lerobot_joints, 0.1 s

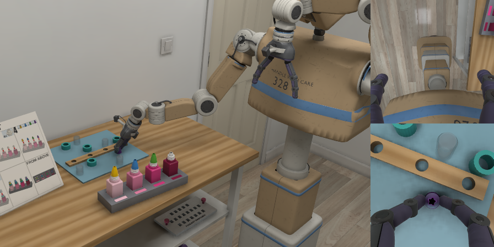R joints 22 14 31 60 33 -60 94, 378 -637 30, 15 -42 -90, -94 -33 0, 17, tips 0 -17 146, 0 17 146. L joints 154 -6 -108 88 -64 64 -80, 283 19 509, 0 0 -100, 0 -100 0, 126, tips 0 75 146, 0 -74 147. Torso joints 684. Base. Camera 1399 675 973, -66 -61 -44, -70 71 7
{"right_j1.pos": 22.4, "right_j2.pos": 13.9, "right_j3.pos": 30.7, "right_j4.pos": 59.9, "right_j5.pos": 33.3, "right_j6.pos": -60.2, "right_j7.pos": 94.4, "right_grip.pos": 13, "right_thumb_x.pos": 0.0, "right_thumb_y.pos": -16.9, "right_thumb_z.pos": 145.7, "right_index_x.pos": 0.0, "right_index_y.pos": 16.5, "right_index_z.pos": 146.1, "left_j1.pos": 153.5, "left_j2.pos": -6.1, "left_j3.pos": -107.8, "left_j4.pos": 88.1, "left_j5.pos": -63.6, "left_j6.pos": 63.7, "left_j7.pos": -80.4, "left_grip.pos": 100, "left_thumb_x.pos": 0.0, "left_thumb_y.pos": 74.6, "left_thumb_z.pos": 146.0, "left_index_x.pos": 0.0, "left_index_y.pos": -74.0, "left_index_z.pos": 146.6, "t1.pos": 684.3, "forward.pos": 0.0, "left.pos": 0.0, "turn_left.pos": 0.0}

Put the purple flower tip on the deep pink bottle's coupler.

{"right_j1.pos": 19.7, "right_j2.pos": 12.9, "right_j3.pos": 28.9, "right_j4.pos": 67.1, "right_j5.pos": 35.2, "right_j6.pos": -64.5, "right_j7.pos": 91.6, "right_grip.pos": 2, "right_thumb_x.pos": 0.0, "right_thumb_y.pos": -8.3, "right_thumb_z.pos": 142.7, "right_index_x.pos": 0.0, "right_index_y.pos": 3.9, "right_index_z.pos": 141.3, "left_j1.pos": 153.5, "left_j2.pos": -6.1, "left_j3.pos": -107.8, "left_j4.pos": 88.1, "left_j5.pos": -63.6, "left_j6.pos": 63.7, "left_j7.pos": -80.3, "left_grip.pos": 100, "left_thumb_x.pos": 0.0, "left_thumb_y.pos": 74.6, "left_thumb_z.pos": 146.0, "left_index_x.pos": 0.0, "left_index_y.pos": -74.0, "left_index_z.pos": 146.6, "t1.pos": 684.3, "forward.pos": -0.2, "left.pos": 0.0, "turn_left.pos": 0.0}
